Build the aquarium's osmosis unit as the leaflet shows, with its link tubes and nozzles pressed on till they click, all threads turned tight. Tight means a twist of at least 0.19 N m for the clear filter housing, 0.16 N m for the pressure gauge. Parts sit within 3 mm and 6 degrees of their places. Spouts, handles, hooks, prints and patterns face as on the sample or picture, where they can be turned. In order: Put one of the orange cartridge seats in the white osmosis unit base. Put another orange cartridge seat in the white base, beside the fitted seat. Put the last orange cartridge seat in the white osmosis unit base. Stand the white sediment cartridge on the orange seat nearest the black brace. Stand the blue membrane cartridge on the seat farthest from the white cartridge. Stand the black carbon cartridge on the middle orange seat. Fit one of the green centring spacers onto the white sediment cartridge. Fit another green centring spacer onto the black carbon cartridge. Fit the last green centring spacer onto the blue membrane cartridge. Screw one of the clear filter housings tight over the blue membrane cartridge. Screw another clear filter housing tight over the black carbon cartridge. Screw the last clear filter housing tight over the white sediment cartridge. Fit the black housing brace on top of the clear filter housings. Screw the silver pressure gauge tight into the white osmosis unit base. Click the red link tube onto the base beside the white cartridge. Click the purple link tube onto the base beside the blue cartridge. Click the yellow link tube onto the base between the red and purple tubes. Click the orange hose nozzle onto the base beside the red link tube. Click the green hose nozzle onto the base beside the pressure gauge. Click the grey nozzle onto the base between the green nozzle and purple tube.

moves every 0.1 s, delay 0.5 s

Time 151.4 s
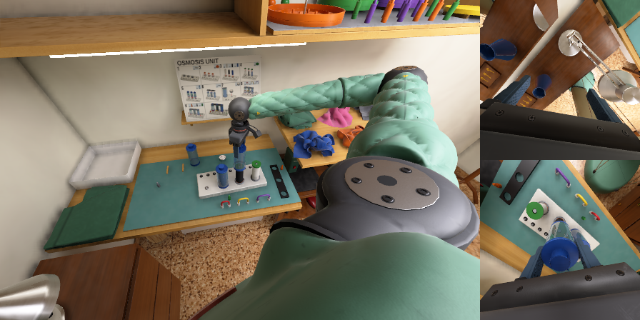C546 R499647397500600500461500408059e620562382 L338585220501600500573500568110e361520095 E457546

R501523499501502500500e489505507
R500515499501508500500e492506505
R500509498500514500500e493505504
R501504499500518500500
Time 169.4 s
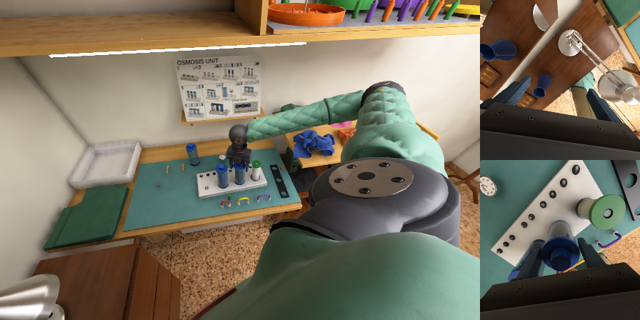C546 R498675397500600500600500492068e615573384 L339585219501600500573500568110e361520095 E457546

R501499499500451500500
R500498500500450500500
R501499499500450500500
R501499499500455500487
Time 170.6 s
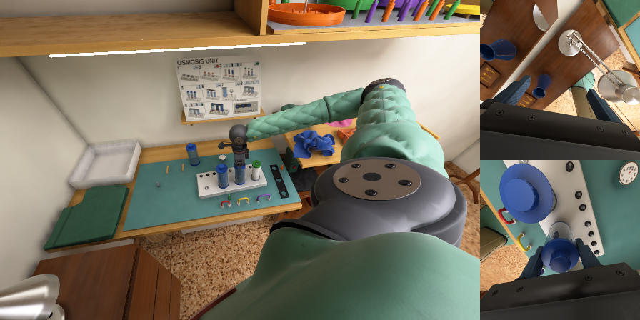C546 R499675397500600500517500599059e615571384 L339585219501600500573500568110e361520095 E457546

R501499498500553500500e496502502
R500499498500553500500
R500499498500552500500
R500499498500552500500
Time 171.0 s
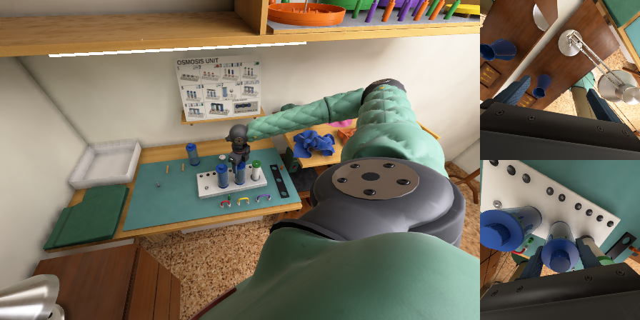C546 R499675397500600500575500566059e615572384 L339584219501600500573500568110e361520095 E457546

R500498498500548500500
R500498498500543500500
R500498498500540500500e496503502
R500498499500539500500
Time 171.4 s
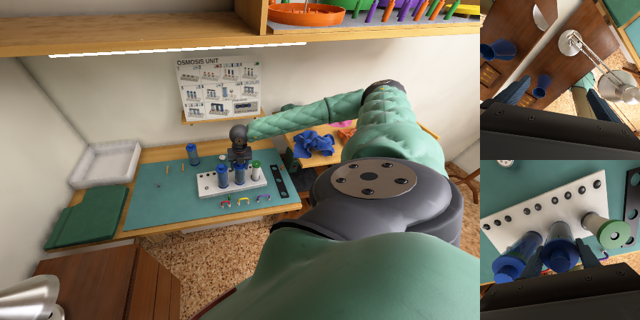C546 R499675397500600500600500495059e615573384 L339585219501600500573500568110e361520095 E457546

R501499500500525500500
R501499500
hold
hold
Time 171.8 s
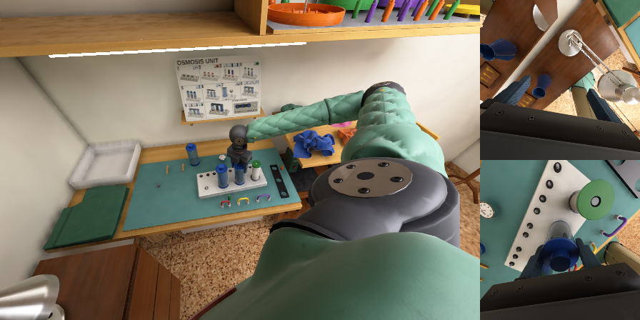C546 R499675397500600500573500431059e616573383 L339585219501600500573500568110e361520095 E457546

hold
R501499500500510500500
R501499500500518500500
R501499500500517500500
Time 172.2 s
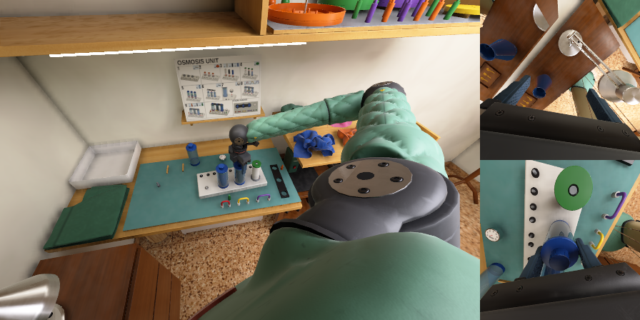C546 R498675397500600500563500422059e616574384 L339585220501600500573500568110e361520095 E457546

R501499499500511500500
R501499499500506500500
hold
hold
R501499499500503500511
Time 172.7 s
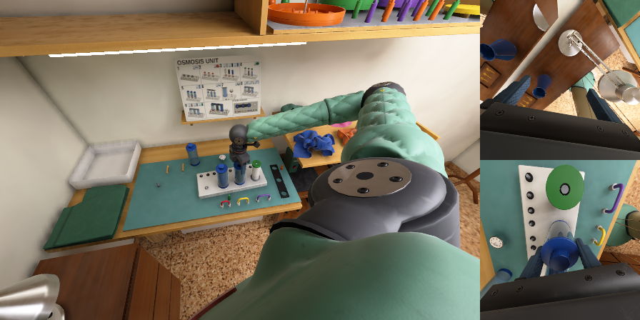C546 R498675397500600500547500412058e616574383 L338584220501600500573500568110e361520095 E457546

hold
hold
hold
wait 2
R500488500
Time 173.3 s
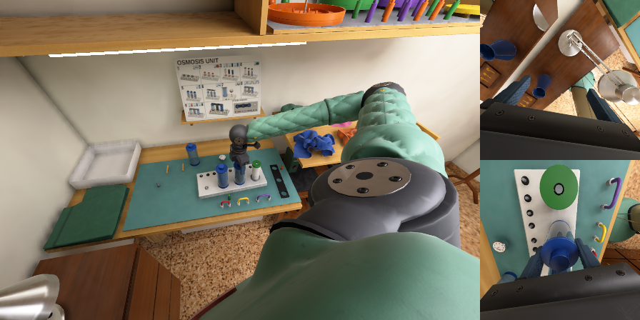C546 R498675397500600500545500411060e616574383 L339585219501600500573500568110e361520095 E457546

R498476501500500500511
R492463505e496492504
R484456510500497500500e489494508
R472462516500485500500e478501514
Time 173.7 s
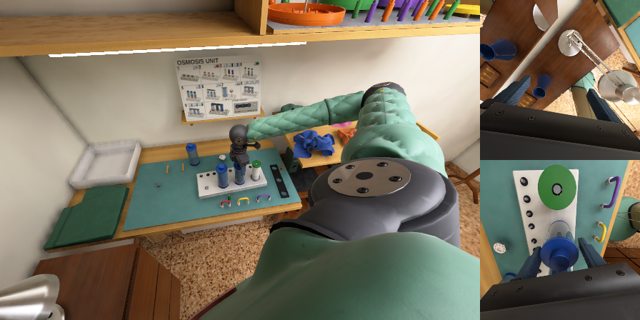C546 R498675397500600500544500410069e616574383 L339584220501600500573500568110e361520095 E457546

R464477520500471500500e466509519
R458490524500458500500e460514521
R458498525500450500500e456513521
R460502524500447500500
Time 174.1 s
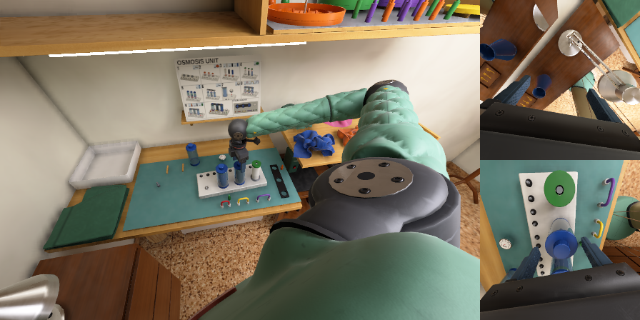C546 R496663399500600500544500410080e615571384 L338584219501600500573500568110e361520095 E457546

R462502523501446501500
R465503520501447501500
R466502519501447501500
R467502519500448500500e458505513
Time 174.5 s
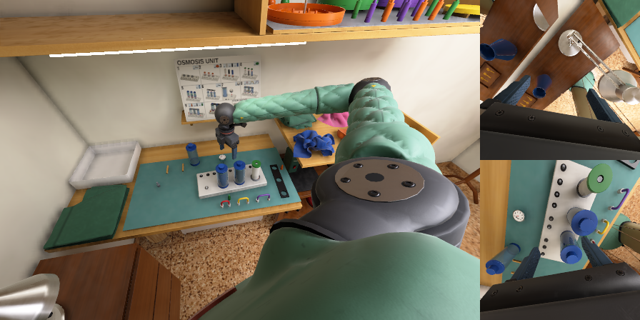C546 R480655408500600499581500441080e600575392 L338585220501600500573500568110e361521095 E457546

R467503520500448500500e457504512
R465503522501449501500e458505510
R463504522501450501500e455506509
R463502522500454501500e453505508
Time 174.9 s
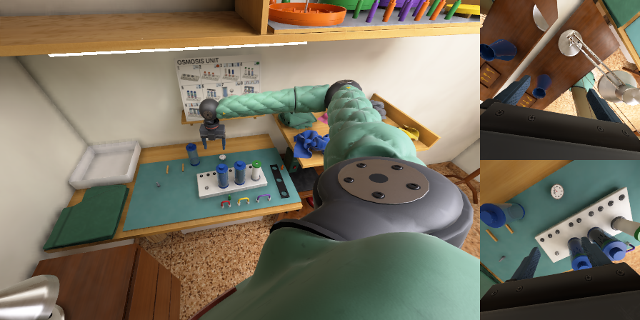C546 R464657418500600500599500516080e585579397 L339585219501600500573500568110e362519094 E457546

R464502521500458500500
R470503519501467500500
R475504515501476501500
R485506509500487501500
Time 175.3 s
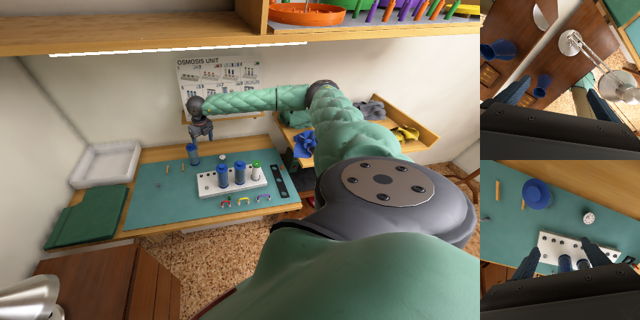C546 R448659427500600500559500580080e568580402 L339585219501600500573500568110e362520095 E457546

R494508504500495501500
R500507502
R501504501
R501501500
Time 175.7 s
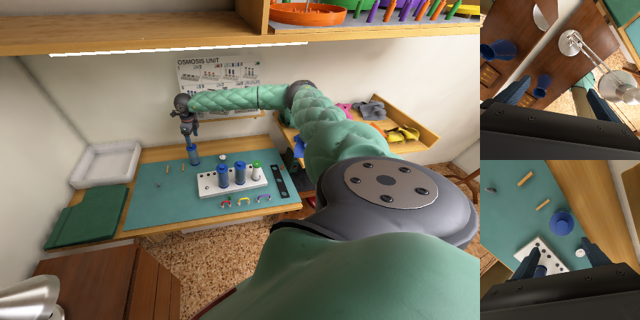C547 R434661436501600500507500600080e553581403 L339585219501600500573499568110e363519094 E457546

hold
hold
hold
hold
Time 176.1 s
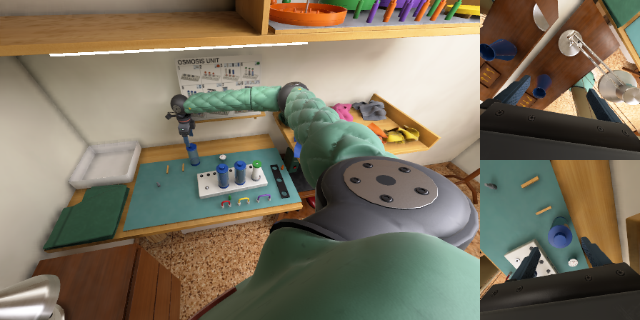C546 R430664438500600499499501600080e550583403 L339584219501600500573499568110e363519094 E457546

hold
R503499500
hold
R503499500
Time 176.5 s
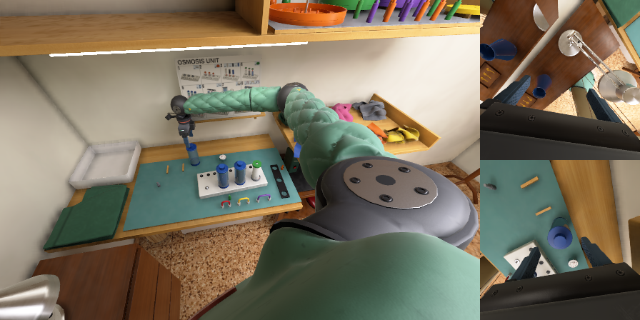C546 R430664438500600500500500600080e550583403 L339585219501600500573499568110e363519094 E457546

hold
hold
hold
R502506499
R502514499501500500500
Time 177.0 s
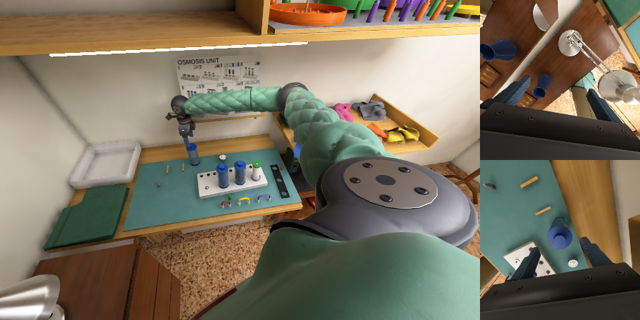C546 R431664438500600500500500600080e551583403 L339585219501600500573499568110e363519094 E457546

R502522500
R501526500500500500500
R501526499
R501522500
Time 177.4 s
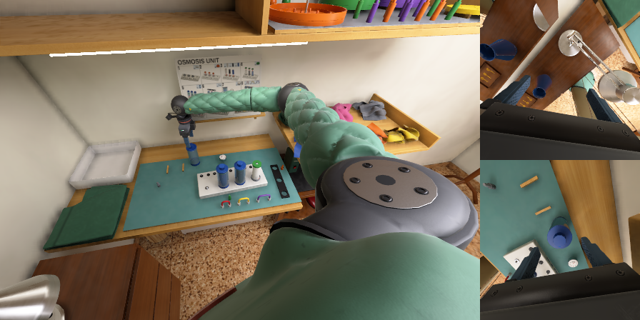C546 R431665438500600500500500600080e551583403 L339585219501600500573499568110e363519094 E457546

R502515500
R502508499
R502503500
R502502500
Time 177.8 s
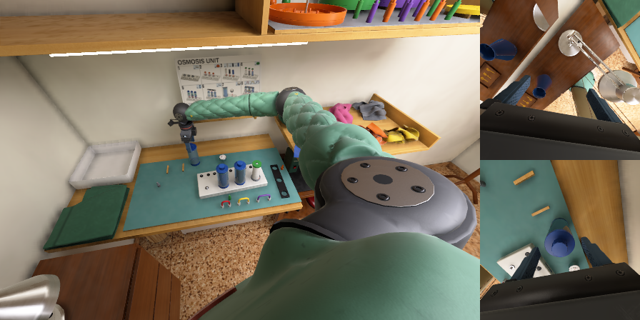C547 R431677437500600500500500600080e549588402 L339585219501600500573499568110e363519094 E457546

hold
hold
R501499500500500500471
hold
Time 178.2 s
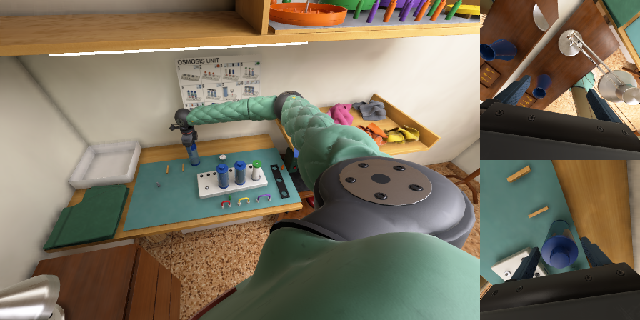C546 R431681437500600500500500600080e548590402 L339585219501600500573499568110e363519094 E457546

hold
hold
hold
hold
hold
